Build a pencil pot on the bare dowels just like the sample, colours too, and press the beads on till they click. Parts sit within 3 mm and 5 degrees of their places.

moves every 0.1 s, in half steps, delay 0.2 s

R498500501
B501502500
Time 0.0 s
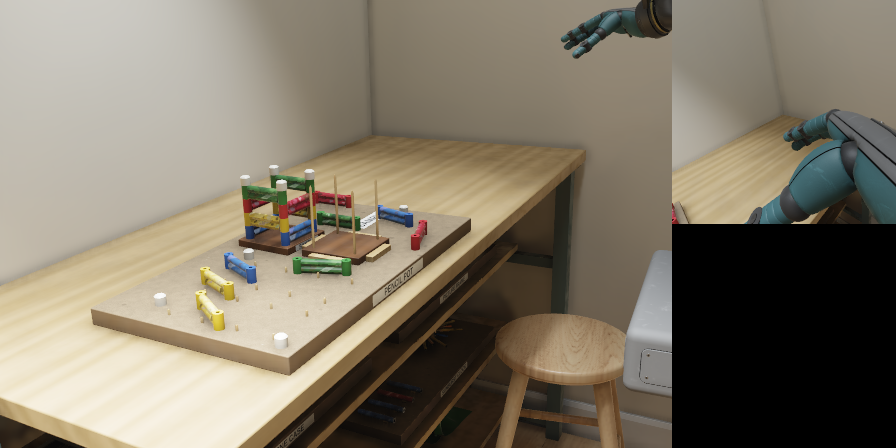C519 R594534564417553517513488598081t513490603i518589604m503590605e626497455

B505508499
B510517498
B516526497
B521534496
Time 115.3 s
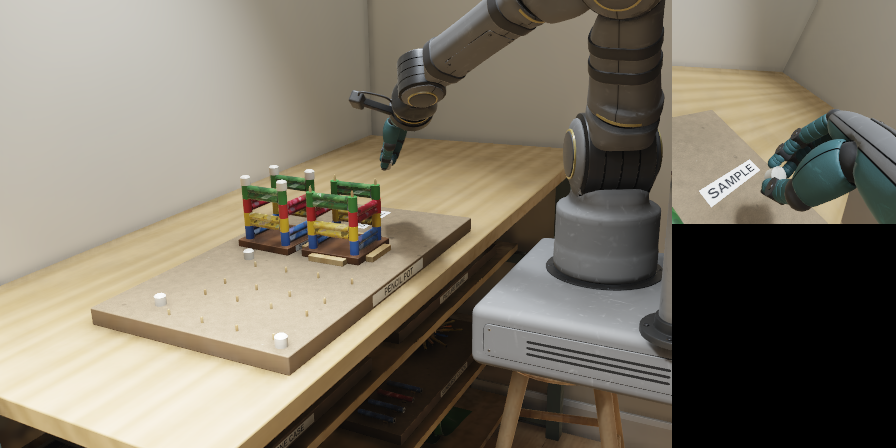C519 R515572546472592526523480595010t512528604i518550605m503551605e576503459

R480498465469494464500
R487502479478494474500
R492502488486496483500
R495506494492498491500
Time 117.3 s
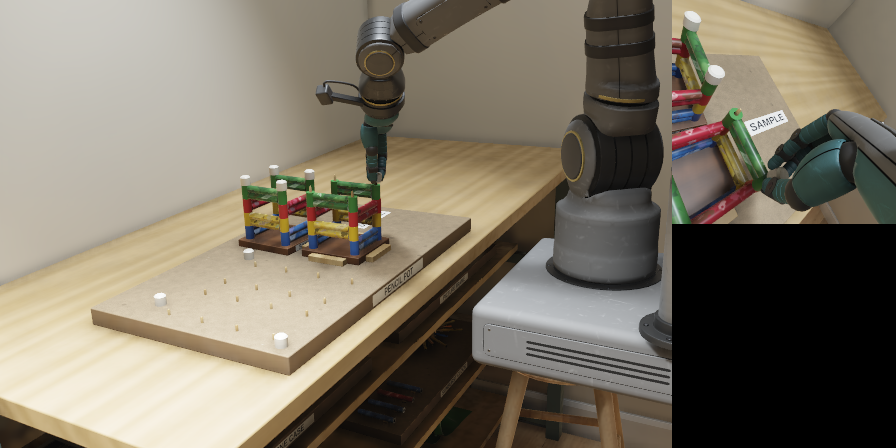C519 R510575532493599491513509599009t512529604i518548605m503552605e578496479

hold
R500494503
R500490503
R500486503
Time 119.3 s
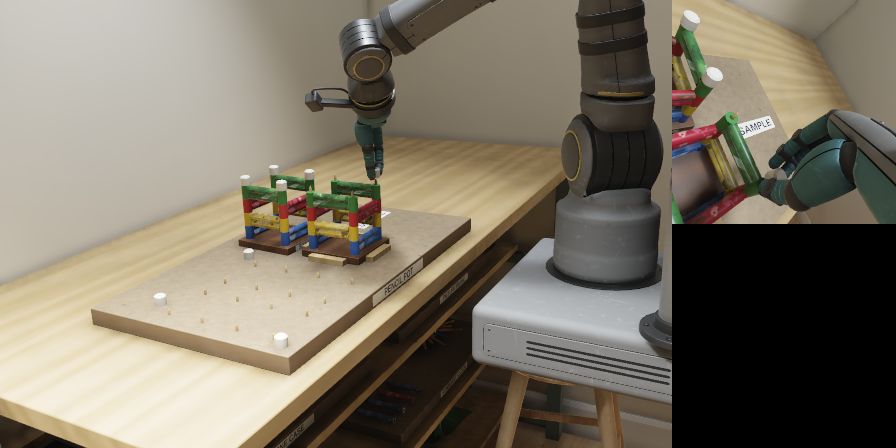C519 R510573533504600500514499599011t513526605i517551606m504549605e576495486

hold
R500504503
hold
hold
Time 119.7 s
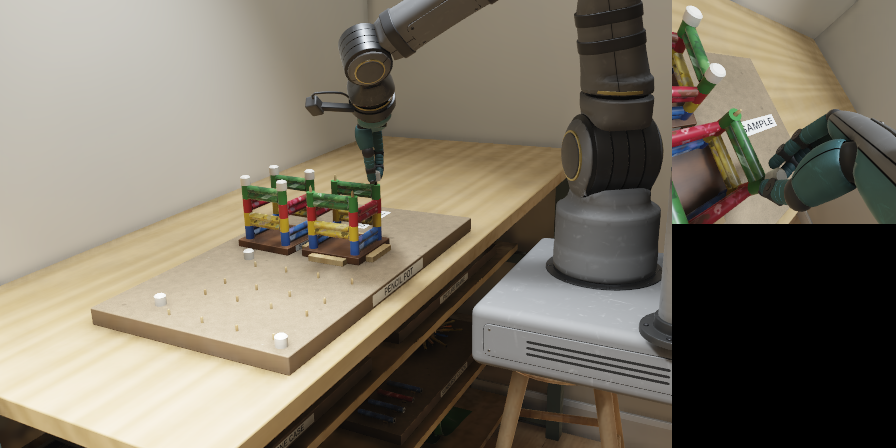C519 R510574533504600500514499599011t513526605i517551606m504549605e576495487

hold
R501504502t500501500m500501500
R500506503m500501500
Rt500499500i500501500
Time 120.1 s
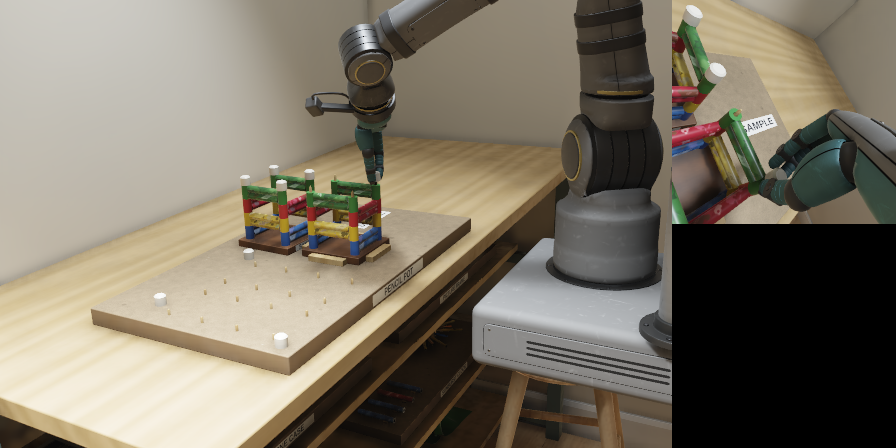C519 R510574533504600500514499599011t513526605i517551606m504549605e576495488

Rt500499500i500502500m500501500
R500500500t500498500i500503500m500502500
R500500500t500497500i500503500m500503500
Rt500494500i500507500m500507500
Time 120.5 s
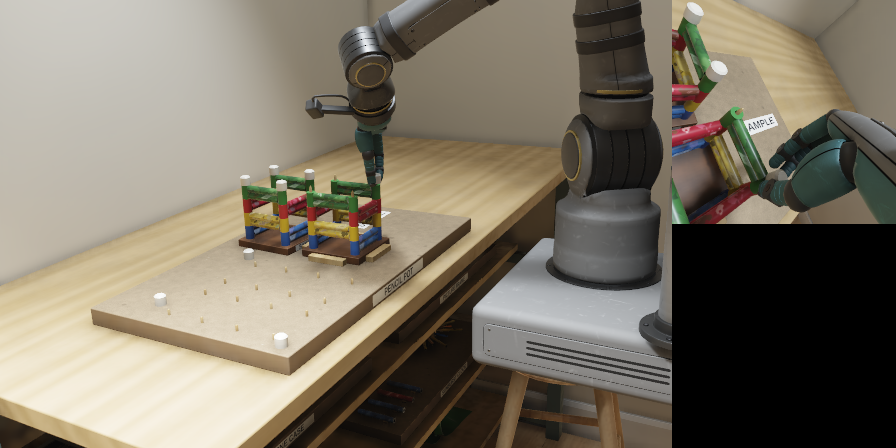C519 R510575533504600500514499599014t513525605i517552606m504551605e576495489

Rt500495500m500507500
Rt500497500
hold
R501496502
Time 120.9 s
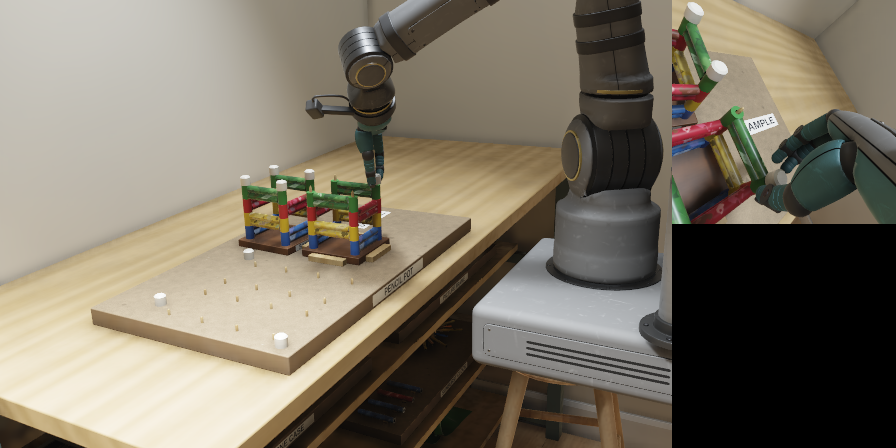C519 R510575533504600500514499599025t513520605i517558606m504558605e576495489

R503486500498500504500
R505476496499500508500
R506472489499500508500
R507476483501500507500
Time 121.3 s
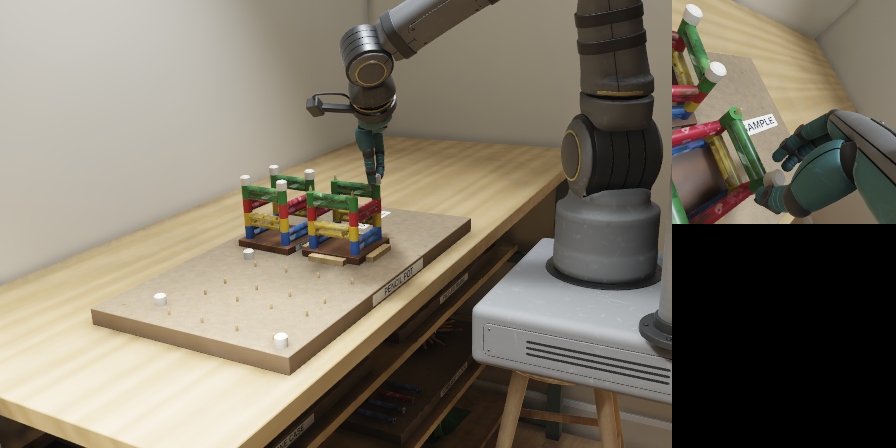C519 R510574533503600500514500599027t513520605i517559606m504559605e576495487

R509486479500500506500
R509494477500500506500
R507502481
R505508488500500503500
